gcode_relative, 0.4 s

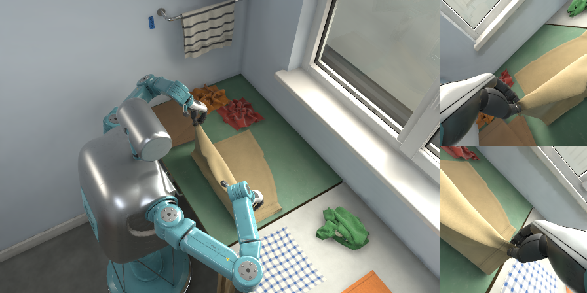R 419 -254 940, -15 0 -99, 99 0 -15, 1, tips 16 50 122, 22 67 124, 4 66 124. L 422 181 1039, -15 0 -99, -99 0 15, 0, tips 16 -44 124, 21 -58 124, 5 -57 124. Base. Camera -84 -773 2218, 35 52 -78, 85 -52 3

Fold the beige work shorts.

T1 G91 G1 X0.0 Y0.0 Z0.0 A0.0 B0.0 C0.0 S0.0
M100 (base) 37.6 -0.9 0.0
